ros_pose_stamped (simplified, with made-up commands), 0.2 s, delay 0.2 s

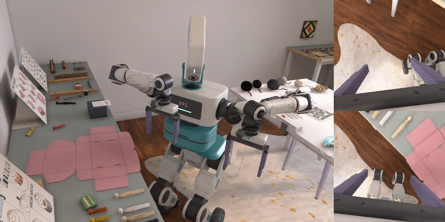R 372 22 218, 0 0 -100, 0 -100 0, 128. L 333 393 189, 0 0 -100, 0 -100 0, 128. Base. Camera 1294 612 907, -76 -47 -46, -54 84 4
right_pose: {position: {x: 0.3719, y: 0.0225, z: 0.2180}, orientation: {x: -1.000, y: 0.000, z: 0.000, w: 0.001}}
right_gripper: {position: 0.1280}
left_pose: {position: {x: 0.3327, y: 0.3927, z: 0.1895}, orientation: {x: -1.000, y: 0.000, z: 0.002, w: 0.000}}
left_gripper: {position: 0.1280}
base: {forward: 0.0000, left: 0.0000, turn_left: 0.000}

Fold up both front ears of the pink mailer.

right_pose: {position: {x: 0.3716, y: 0.0226, z: 0.2183}, orientation: {x: -1.000, y: 0.000, z: 0.000, w: 0.000}}
left_pose: {position: {x: 0.3326, y: 0.3928, z: 0.1895}, orientation: {x: -1.000, y: 0.000, z: 0.000, w: 0.000}}
base: {forward: 0.0000, left: 0.0000, turn_left: -0.245}
